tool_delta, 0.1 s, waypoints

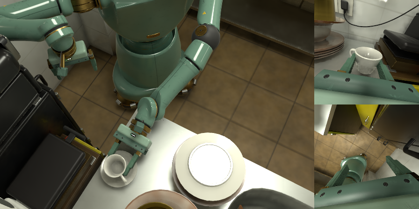R -303 894 555, 0 100 0, -96 0 -27, 110. L -163 962 249, -51 19 -84, -85 0 52, 59. Camera 1026, -4 90 43, 100 4 0

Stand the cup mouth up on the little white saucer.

R500500500500500500500 L495500501500500499492
